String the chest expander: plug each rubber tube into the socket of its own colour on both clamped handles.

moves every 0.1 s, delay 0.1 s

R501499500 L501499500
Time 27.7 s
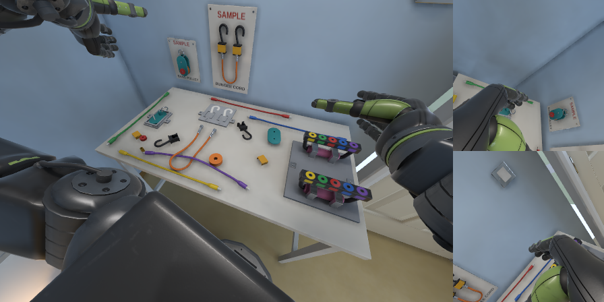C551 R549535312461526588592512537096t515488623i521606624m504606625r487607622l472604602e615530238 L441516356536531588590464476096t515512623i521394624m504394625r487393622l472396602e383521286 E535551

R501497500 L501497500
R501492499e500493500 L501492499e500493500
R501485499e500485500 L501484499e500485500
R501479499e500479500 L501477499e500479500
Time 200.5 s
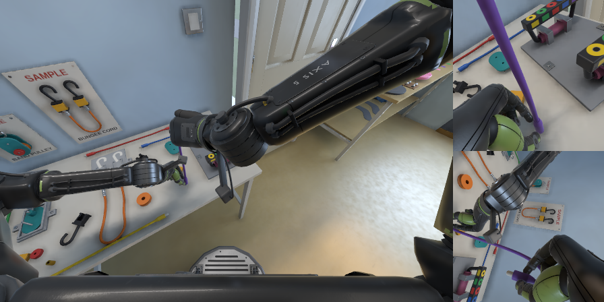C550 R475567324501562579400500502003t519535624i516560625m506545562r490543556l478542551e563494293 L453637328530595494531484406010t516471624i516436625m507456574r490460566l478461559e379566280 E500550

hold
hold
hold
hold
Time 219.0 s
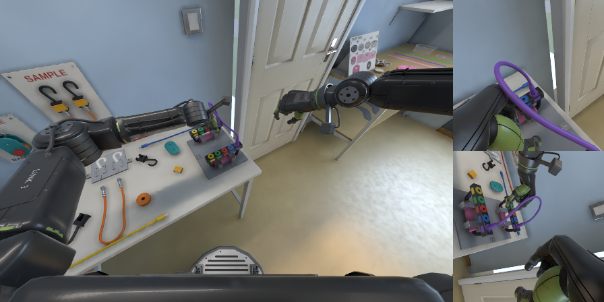C550 R551580360506593537411488544016t515525624i515568626m507543574r491540566l479538559e616521273 L488608372535593514531502405015t515474624i515432626m507456574r490460566l478461560e410558307 E500550

R505493497 L519504477
L519505482
L518505486500500500500
L512503492
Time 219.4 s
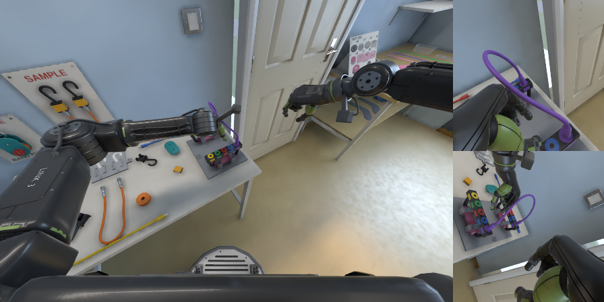C550 R553577359504595532413488547016t515525624i515568626m507543574r491540566l479538559e617522272 L496609364535593514531502405015t515474624i515432626m507456574r490460566l478461560e414560309 E500550

L504500496
hold
hold
hold
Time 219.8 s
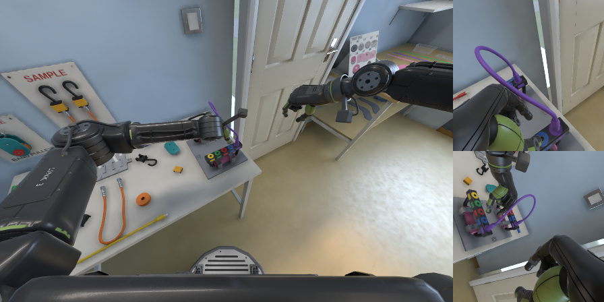C550 R553577359504595532413488547016t515525624i515568626m507543574r491540566l479538559e617522272 L498610362535593514531502405015t515474624i515432626m507456574r490460566l478461560e415561309 E500550

hold
R498499498
R497499498 L499499499
hold
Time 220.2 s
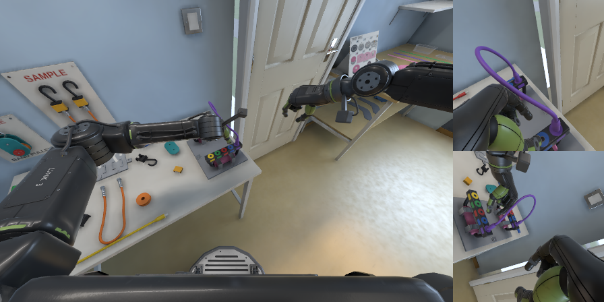C550 R553578358504595532413488547016t515525624i515568626m507543574r491540566l479538559e617522272 L498610362535593514531502405015t515474624i515432626m507456574r490460566l478461560e415561309 E500550

hold
hold
L504501501t500497499i500504499
L510502503t501489497i501512497m500500498r500500498l501500498
L513503503t500495499i500505499m499500500r500500499l501500500
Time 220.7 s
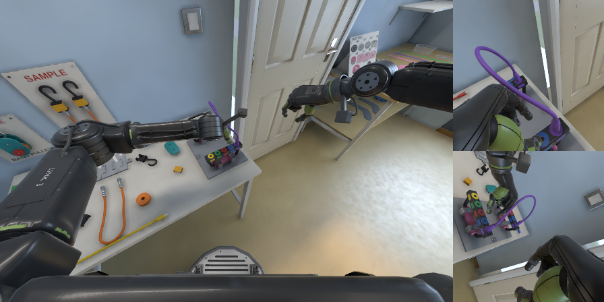C550 R553577358504595532413488547016t515525624i515568626m507543574r491540566l479538559e617522272 L499611363535593514531502405012t515472624i515435625m507456574r490460566l478461559e417561310 E500550

L512503503t501488497i502511497m500500498r500500498l500499498
L511502503t499506502i499493502m500500502r500500501l500500501
L510501503
L510501502e512499503
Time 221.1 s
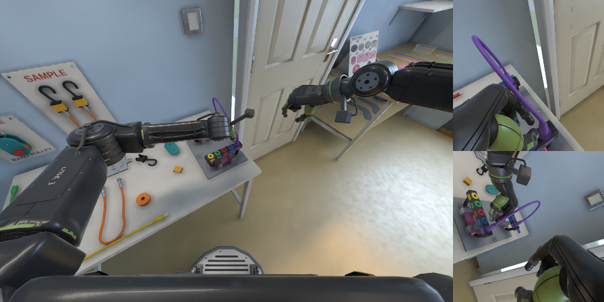C550 R553578358504595532413488547016t515525624i515568626m507543574r491540566l479538559e617522272 L505612365535593514531502405004t515467623i516439624m506456573r490460565l479461559e423563311 E500550

L509501502e511498503
hold
L501499499
hold
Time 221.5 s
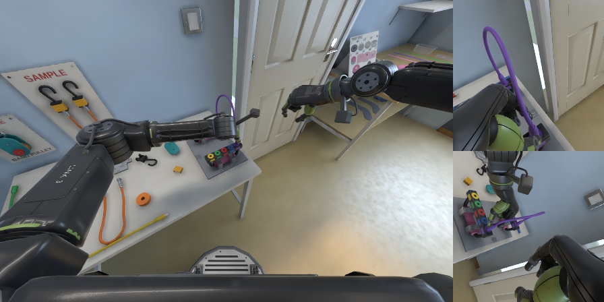C550 R553578358504595532413488547016t515525624i515568626m507543574r491540566l479538559e617522272 L508613366535593514531502405013t515473624i515434626m506456575r490460566l479461559e425562312 E500550

hold
Lt501498500i500502500
Lt500494500i500506500
hold
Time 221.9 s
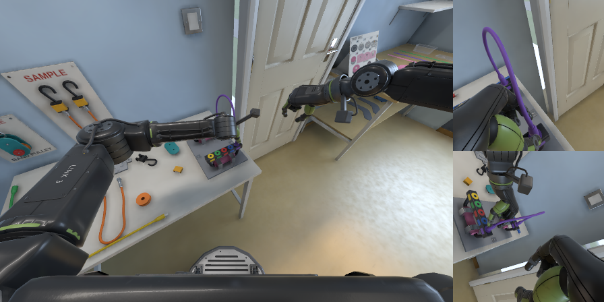C550 R553577358504595532413488547016t515525624i515568626m507543574r491540566l479538559e617522272 L508612366535593514531502405012t515472624i515434626m506456575r490460566l479461559e425562312 E500550

Lt500495500i501506500
Lt500495500i501506500
Lt500501500i501506500
Lt501493498i501508498m500500499
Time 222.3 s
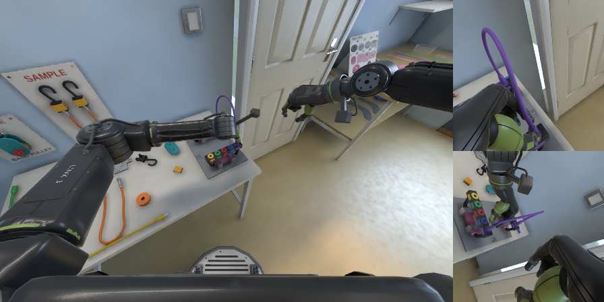C550 R553577358504595532413488547016t515525624i515568626m507543574r491540566l479538559e617522272 L508612366535593514531502405003t515467625i516441626m506456575r490460566l479461559e425562312 E500550

Lt502480493i503519492m500500497r500500498l500500498
Lt503469488i505529486r500500497
L499499499t504466485i507531483m500500497r500500497l501500497
Li506531483m500500497r500500497
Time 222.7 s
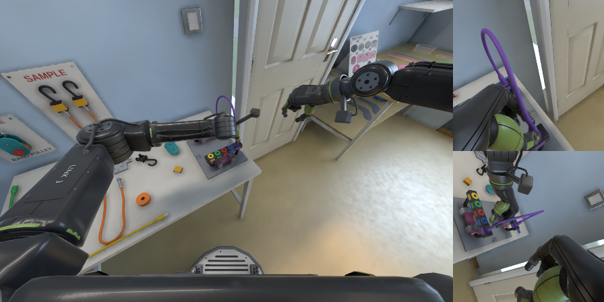C550 R553578358504595532413488547016t515525624i515568626m507543574r491540566l479538559e617522272 L508612366535593514531502405001t515466624i516444626m506456572r490460564l479461558e425562312 E500550

Lt504466484i506532482m500500497r500500497l501499497
Lt504466483i507533481m500500497r500500497
Lt504465483i506534481m500500497r500500497l500500498
Li507534481m500500497r500499497l500500498
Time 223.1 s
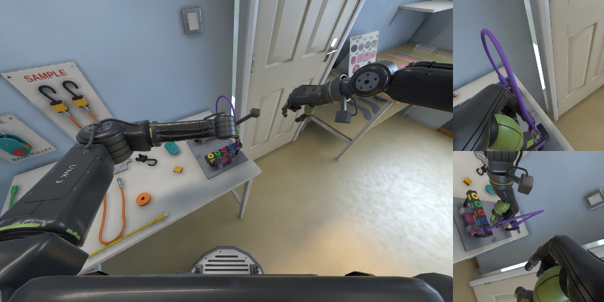C550 R553577358504595532413488547016t515525624i515568626m507543574r491540566l479538559e617522273 L508612366535593514531502405000t515465624i517444626m506456569r490460561l479460555e425562312 E500550

Lm500500497l500500498
Lt504465483m500500497r500499498l500499498
L498501499
L498503499m500499498r499499499l500499499
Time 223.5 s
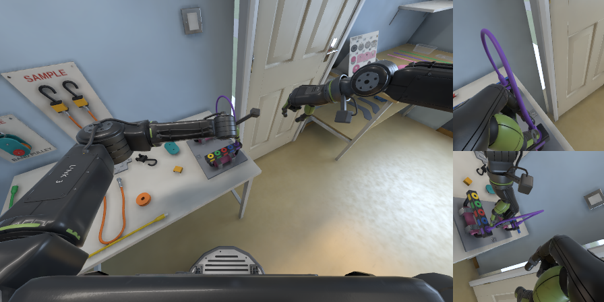C550 R553578358504595532413488547016t515525624i515568626m507543574r491540566l479538559e617522273 L508612366535593514531503405000t515465624i516444626m507456564r490459557l479460552e425562312 E500550

L497505498
L497508498
Lr500499499l500499499
hold
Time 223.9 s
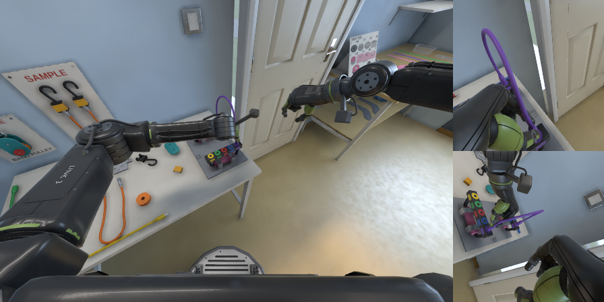C550 R553577359504595532413488547016t515525624i515568626m507543574r491540566l479538559e617522273 L508613366536592515531503405000t515465624i516444626m507455563r490458557l478459551e425563312 E500550

hold
L498510498
L497513498
L497515498
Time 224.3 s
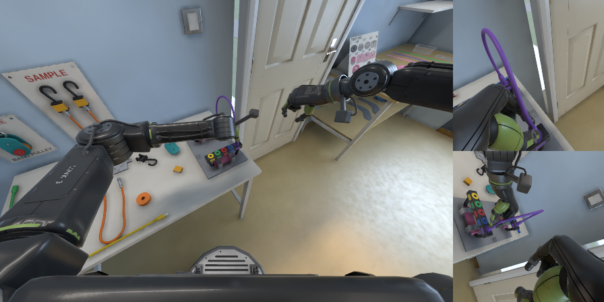C550 R553577359504595532413488547016t515525624i515568626m507543574r491540566l479538559e617522273 L508613366536592515531503405000t515465624i516444626m507455563r490458556l478458551e425563312 E500550

L497517498
L497519498
L496521497
L496521497498500502500
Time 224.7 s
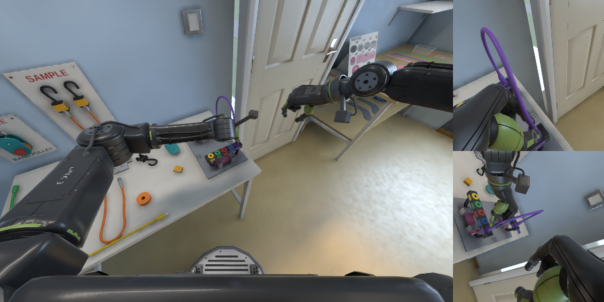C550 R553577359504595532413488547016t515525624i515568626m507543574r491540566l479538559e617522274 L507614367536592515531504405000t516465624i516444626m507455563r490458556l478458551e424564312 E500550

L497517497
hold
hold
L498511497
L498505498
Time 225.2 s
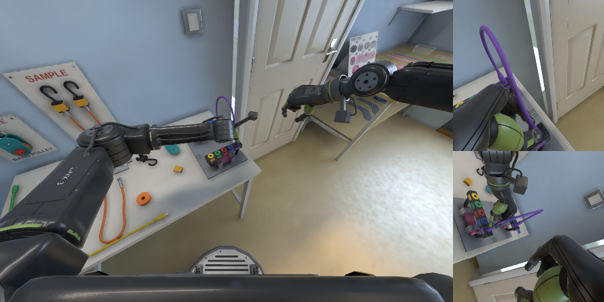C550 R553577359504595532413488547016t515525624i515568626m507543574r491540566l479538559e617522274 L507614367536592516530504405000t517465624i516444626m507455563r490458556l478458551e424564312 E500550

L499500499
L499495499
L499495498
L499495498
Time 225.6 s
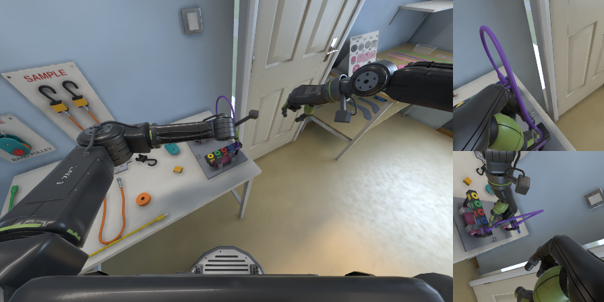C550 R553578358504595532413488547016t515525624i515568626m507543574r491540566l479538559e616522272 L507614366535593513531502405000t516465624i516444626m507455563r490458556l478458551e425563311 E500550

hold
hold
R503494497496503502500t500496500i500504500e502505500 Lt503469485i506531483m500500501l500500501
R508490496492506505500e505509498 Lt501486494i503514493m500500503r500500503l501501503
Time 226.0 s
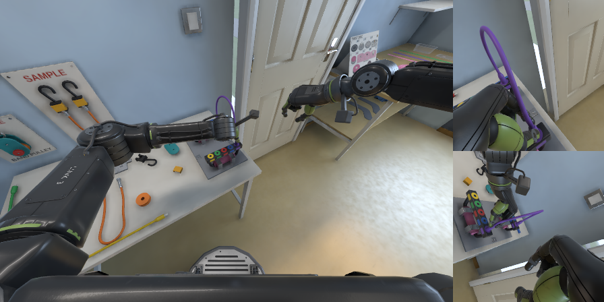C550 R553577358504595531413488548016t515525624i515569626m507543574r491540566l479538559e617522272 L507614365535593514531503405000t516464624i516444626m507455563r490458556l478458551e425563311 E500550

R511489495490507506500 Lt500507499i500492499m500503507r500502508l501502507
R511489495490507506500 Lt499514500i498485500m500503507l500502504
R510489495491507506500 L498496499t499516500i498482500m500501507r500501503
R510489496491507506500 L496498499t499510501i498489500m500499504r500500502l500500502
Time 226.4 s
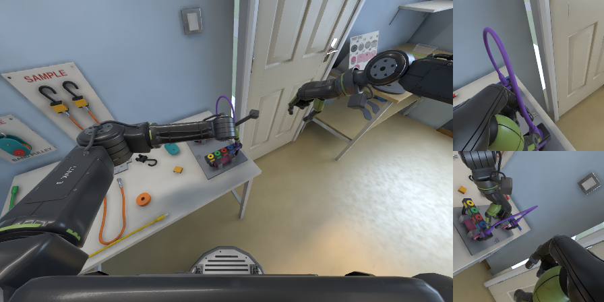C550 R558574356498598517420488558022t515521624i515572626m507543574r491540566l479538559e618525271 L507613366535593514531503405013t515473624i516433625m507458570r490460563l478460556e425563311 E500550

R510489496491507506500 L490496497t500503500i500497500m500500502r500500502e491495499
R510489496490507506500 L482493494i500501500m500499501
R510489495490506505500 L475488491r500500502l501500501
R510489495491506505500 L472483490i500501500l501500501
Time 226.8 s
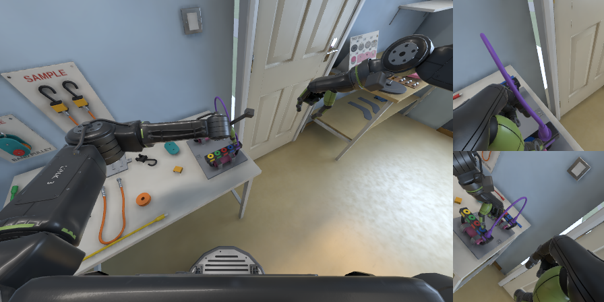C550 R563569354489599502428491568022t515521624i515572626m507543574r491540566l479538559e619525269 L501610364535593514531503405022t515479624i515427625m507457574r490460565l478460558e418561310 E500550

R510489495491507506500 L471473490
R511490496491507506500 L472465490l500501501e472481491
R511490496490506506500 L472461490e472475490
R511490495490506506500 L472461490
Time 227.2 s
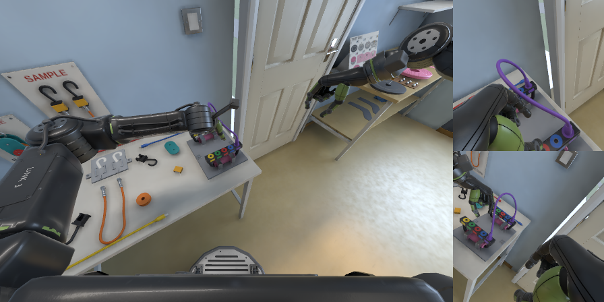C550 R568565352480597490436495576022t515521624i515572626m507543574r491540566l479538559e620525269 L489597360535593514531503405022t515479624i515428625m507456574r490460566l479461559e406553306 E500550

R510490495491507505500 L472461490
R510490495491507505500 L474462491
R506494497 L483476494
R501497498498501501500
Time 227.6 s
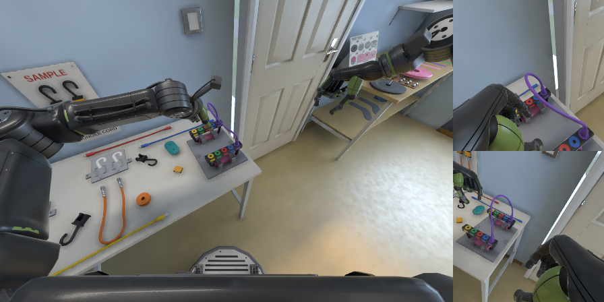C550 R572561351472594481443500582022t515521624i515572626m507543574r491540566l479538559e620525269 L479583357535593514531503405022t515479624i515428625m507456574r490460566l478461560e397546301 E500550

hold
hold
R499499499
hold
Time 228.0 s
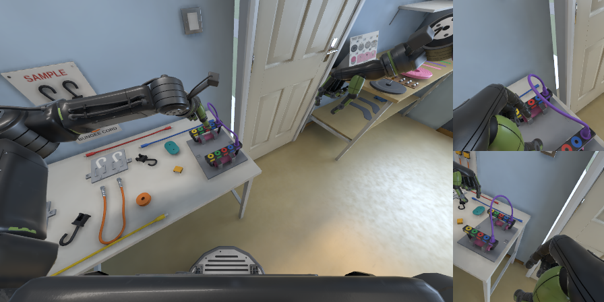C550 R572561351472594480443500582022t515521624i515572626m507543574r491540566l479538559e620525269 L479583357535593514531502405022t515479624i515428625m507456574r490460566l478461560e397546301 E500550

hold
L499499498
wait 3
B501501503
B502505512
B503510526
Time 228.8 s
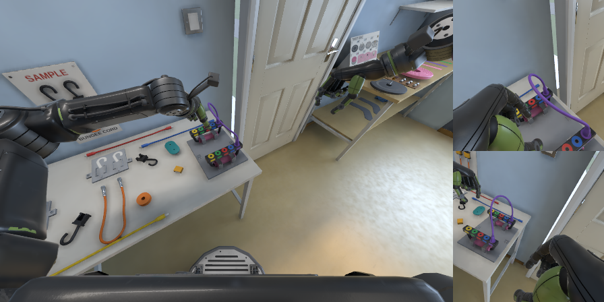C550 R571561351471594481443500582022t515521624i515572626m507543574r491540566l479538559e619525269 L479583357534593514531503405022t515479624i515428625m507456574r490460566l478461560e396546301 E500550

B504516539
B506521551
B507525560
B508527568
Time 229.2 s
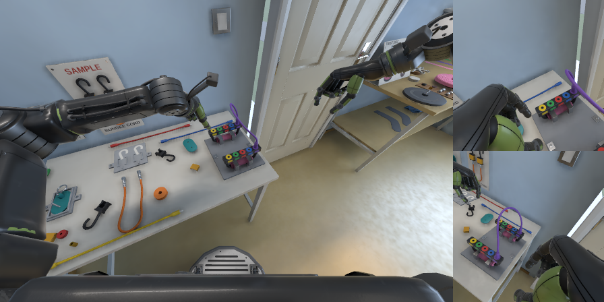C550 R571561351472594480443500582022t515521624i515572626m507543574r491540566l479538559e621525266 L478583357535593514531502405022t515479624i515428625m507456574r490460566l478461560e399546303 E500550

B508529573
B508530575
B507531575
B507529573
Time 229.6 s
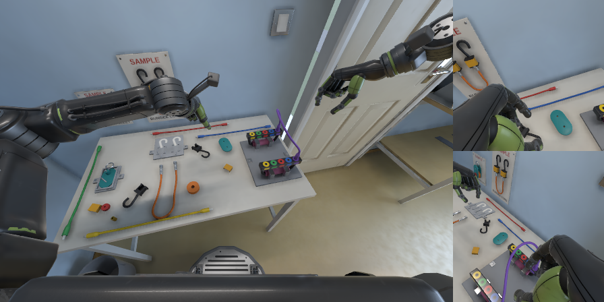C550 R571561351472594480443500582022t515521624i515572626m507543574r491540566l479538559e620525268 L479583356535593513531502405022t515479624i515428625m507456574r490460566l478461560e396546301 E500550

B507527566
L500498498501500500500 B507523559
B506520549
L501499499 B504515538
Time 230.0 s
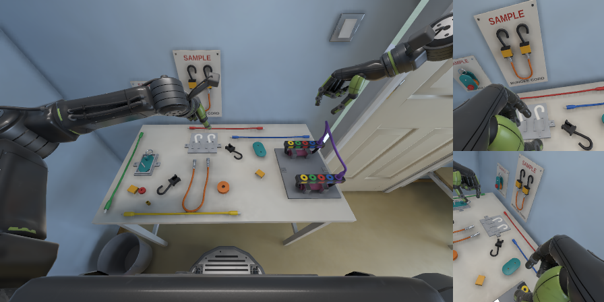C550 R572561350472594480443500582022t515521624i515572626m507543574r491540566l479538559e623525265 L479583356535593514531503405022t515479624i515428625m507456574r490460566l478461560e400546302 E500550

B503509523
B501504510
hold
hold
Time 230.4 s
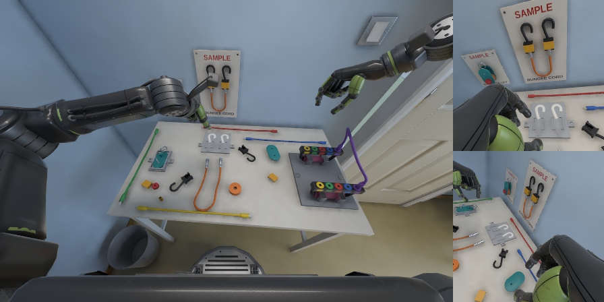C550 R572561350472594480443500582022t515521624i515572626m507543574r491540566l479538559e621525268 L479583356535593514531503405022t515479624i515428625m507456574r490460566l478461560e397546301 E500550

hold
hold
R497499500
hold
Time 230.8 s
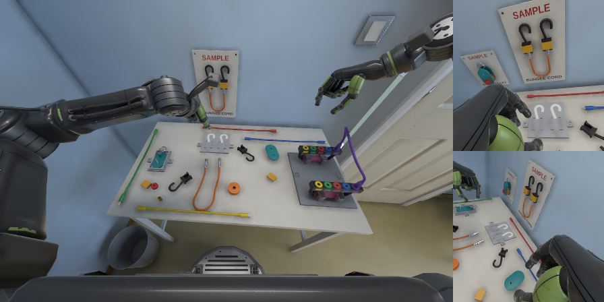C550 R572561351472594480443500582022t515521624i515572626m507543574r491540566l479538559e620525269 L479583357535593514531503405022t515479624i515428625m507456574r490460566l478461560e397546301 E500550

hold
hold
R488514509500506503500e499509508 L477492494500503498500
R476528520500511506500 L454486489500505497500
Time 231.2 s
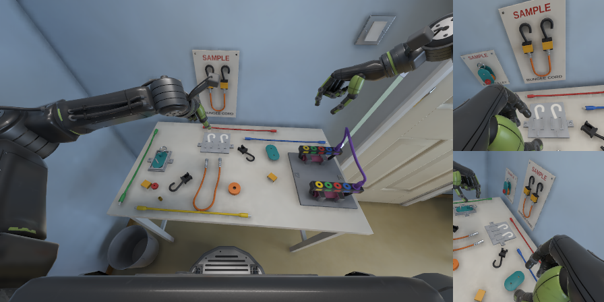C550 R571561351471594481444499583022t515521624i515572626m507543574r491540566l479538559e620525269 L478583356535593514530503405022t515479624i515428625m507456574r490460566l478461560e397546301 E500550

R468535524500513507500 L442483487500506496500
R468534525500513506500 L442483486500506496500
R470535525500514507500 L444483486500506496500
R472535524500514507500 L447483487501506496500e469497449
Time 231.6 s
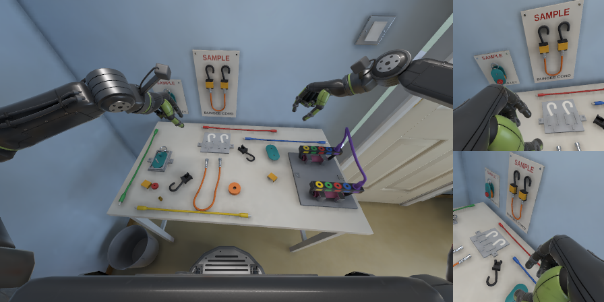C550 R557578364457590487462495593022t515521624i515572626m507543574r491540566l479538559e617530277 L453575350542590510521501402022t515479624i515428625m507456574r490460566l478461560e375546278 E500550

R473536524500514507500 L448483487501506497500
R472536524500514507500 L447482487500506497500
R472536525500514507500 L446484487499506496500
R471535525501514507500 L449485488500506496500
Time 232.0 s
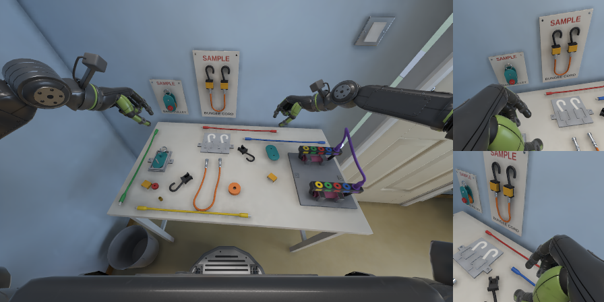C550 R544594375446584496482493598022t515521624i515572626m507543574r491540566l479538559e610535288 L430569345548588506512500401022t515479624i515428625m507456574r490460566l478461560e366546257 E500550

R471535525501514507500 L468490491
R473536524500513507500 L490495496500502500500
R478536523500512506500 L501499499
R484536520501510504500
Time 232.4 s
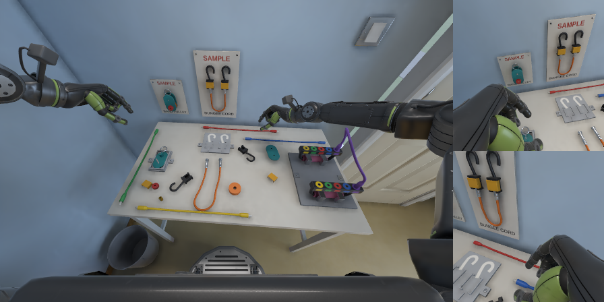C550 R533610385439579506501493600022t515521624i515572626m507543574r491540566l479538559e598540300 L422566343550587504509500400022t515479624i515428625m507456574r490460566l478461560e365546252 E500550

R489534517501507503500
R493533515500504502500
R497532512500502501500
R501531510
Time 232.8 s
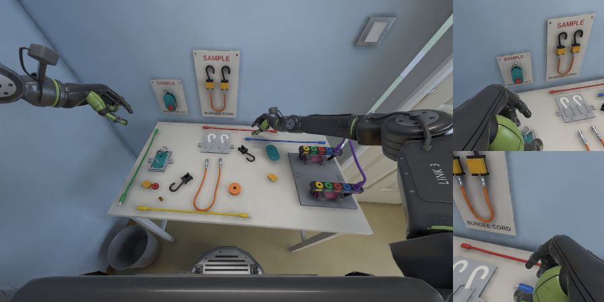C550 R528624392436577510507493600022t515521624i515572626m507543574r491540566l479538559e591554304 L422566343550587504509500400022t515479624i515428625m507456574r490460566l478461560e365546251 E500550

R502530510501501500500
R503528509
R502517505
hold
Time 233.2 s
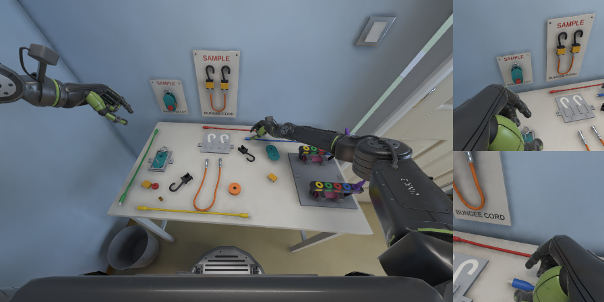C550 R529636396436576511508493599022t515521624i515572626m507543574r491540566l479538559e587570303 L422566343550587504509500400022t515479624i515428625m507456574r490460566l478461560e365546251 E500550

R501498499
hold
hold
hold
R502499499 L502499500
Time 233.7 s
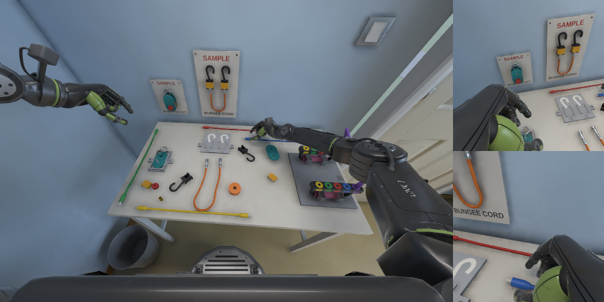C550 R529636396436576511508493599022t515521624i515572626m507543574r491540566l479538559e587570303 L422566343550587504509500400022t515479624i515428625m507456574r490460566l478461560e365546251 E500550

hold
L502499499
hold
hold
hold
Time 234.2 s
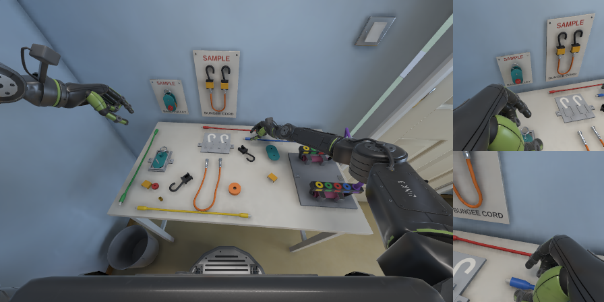C550 R529636396436576511508493599022t515521624i515572626m507543574r491540566l479538559e587570303 L423566343550587504509500400022t515479624i515428625m507456574r490460566l478461560e365546252 E500550

R497506502500499500500t500504499i500495499
R493514504t501515497i502485496m500500498r499501498l500501499
R493517502500499500500t500505499i500494499m499500500r499500500l500501500
R497513501t501515496i502486496m500500498r500500498l500501499
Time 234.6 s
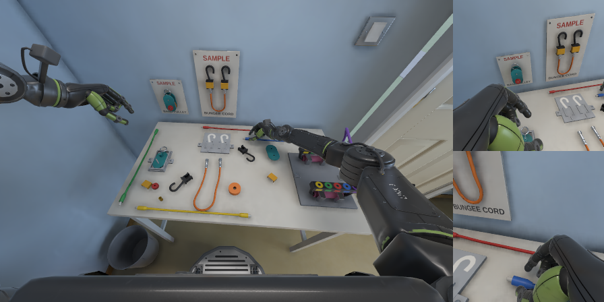C550 R527641397436577510507493599007t516531623i516562623m506543573r490540565l479539559e582577303 L423566343550587504509500400022t515479624i515428625m507456574r490460566l478461560e365546252 E500550

R500510500t499498501i499502501m500500501r500500501l500500501
R500508499t501511497i501490497m500500499r500500499l500500499
R501506498t501515495i502486495m500500497r500500497l501500497
Rt500514496i502486495r500500497l501501497
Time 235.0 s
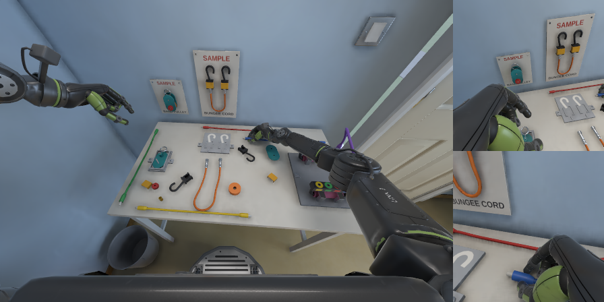C550 R527644398436576510507492599003t517534622i516560623m506543572r490540565l478539558e580580302 L423566343550587504509500400022t515479624i515428625m507456574r490460566l478461560e365546252 E500550

R500503498t499509498i501490497m500500497r500500497l501501498
Rt498505499i500494499m500500497r500500497l500500498
Rm500500497l500500498
R500501497t499512496i502486495m500500497r500501497l500500498
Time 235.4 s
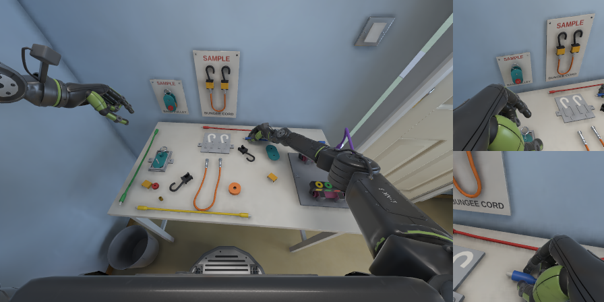C550 R527644398436576511507492599003t517534622i516560624m506544568r490540561l479540555e579581303 L423566343550587504509500400022t515479624i515428625m507456574r490460566l478461560e365546252 E500550

R500500496499501499500t500517494i504481492m500500497l500501498
R501500496t500519493i504479491m500500497r500501498l500501498
R501500497500501500500m500501498r500501498l500501498
Rt501519493m500501498
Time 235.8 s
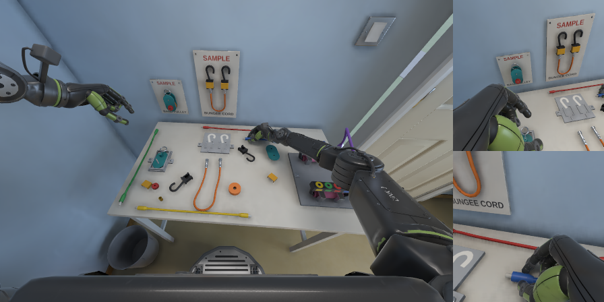C550 R527644398437577511509493599002t516535623i519558624m506544564r490541557l478541552e581579303 L423567343550587504509500400022t515479624i515428625m507456574r490460566l478461560e365546252 E500550

Rr500501499
hold
hold
R501496498r499501499 L501498499
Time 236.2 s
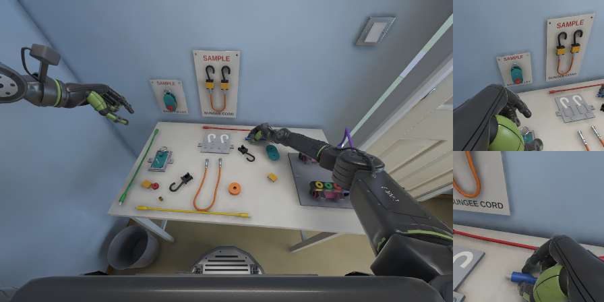C550 R527644398437576511509493599002t516535623i519559624m506545563r490542557l478541551e581579303 L423566343550587504509500400022t515479624i515428625m507456574r490460566l478461560e365546252 E500550

R501490498500499499500 L501497499
R500482499501499499500t503516494i500484493
R501475499502498499500t504509497i499491497e510478505
R504469499505495497500t504506498i499494498
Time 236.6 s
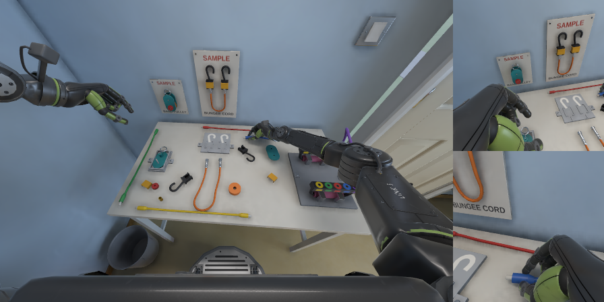C550 R527638397438577511507491599002t515534623i517559624m506545563r490543556l478542551e584572304 L423566343550587504509500400022t515479624i515428625m507456574r490460566l478461560e365546252 E500550

R507464500507493494500
R509463501508492493500t501507498
R510463502508492494500t500508498i501492498
R511463502508491494500
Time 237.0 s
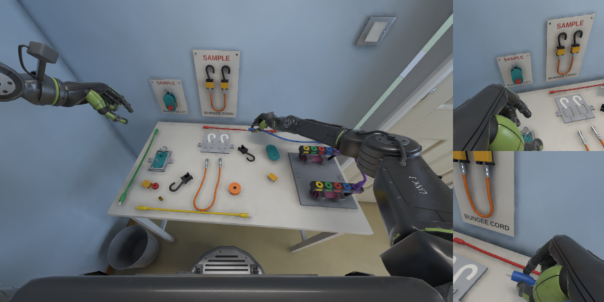C550 R530625398443581513496481598003t517534623i516559624m507545563r490543556l478542551e589565303 L423566343550587504509500400022t515479624i515428625m507456574r490460566l478461560e365546252 E500550

R512464501508491493500
R512463501508491493500
R511462501508491494500e509487496
R510463500508492494500
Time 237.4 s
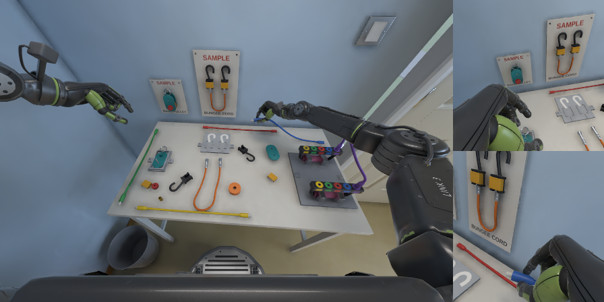C550 R536607400450585517480470593003t516534623i516559624m507545563r490543556l478542551e596558301 L423566343550587504509500400022t515479624i515428625m507456574r490460566l478461560e365546252 E500550

R509463499508492494500
R509463498507492494500
R509464498507492493500
R508462498508491493500
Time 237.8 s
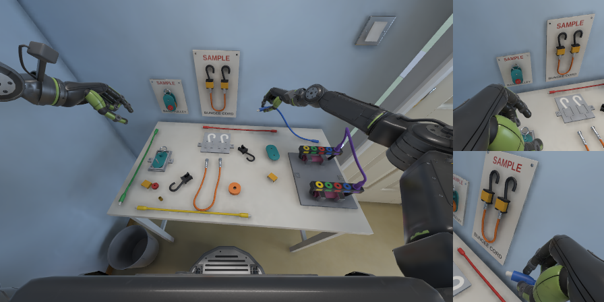C550 R539594400456587520467463587003t516534623i516559624m507545563r490543556l478542551e598554299 L423566343550587504509500400022t515479624i515428625m507456574r490460566l478461560e365546252 E500550

R508463497508491494500
R509462497508492494500 L501499499
R508463497508492494500e503486499
R506463496508491494500
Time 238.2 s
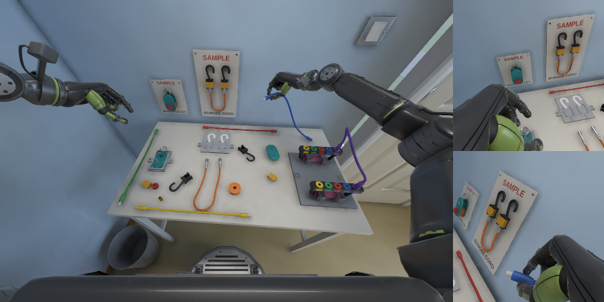C550 R543578399461589526453457577003t516534623i516559624m507545563r490543556l478542551e601550298 L423566343550587504509500400022t515479624i515428625m507456574r490460566l478461560e365546252 E500550

R505463496508491494500
R503462495508492493500
R500462494508492493500t499509498i501491497
R496463493508492493500
